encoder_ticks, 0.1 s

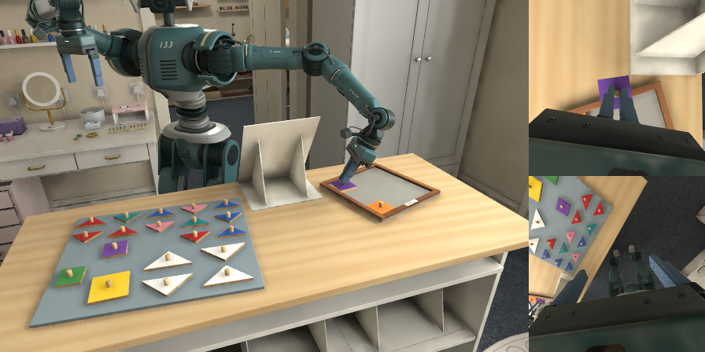R joints 119 10 -91 83 -62 97 -106, 416 18 405, 0 0 -100, 0 -100 0, 110. L joints 87 115 -124 57 -43 78 -129, 80 685 88, 26 -39 -89, -83 -56 1, 10. Torso joints 481. Base. Camera 1074 1006 613, -76 -47 -45, -51 86 -4
3404,2162,1010,2993,1345,3153,847,110,3040,3360,638,2692,1560,2930,575,10,481,0,0,2048

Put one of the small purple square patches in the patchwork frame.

3404,2163,1010,2993,1345,3152,847,110,3019,3456,628,2766,1562,2887,576,0,481,0,0,2048
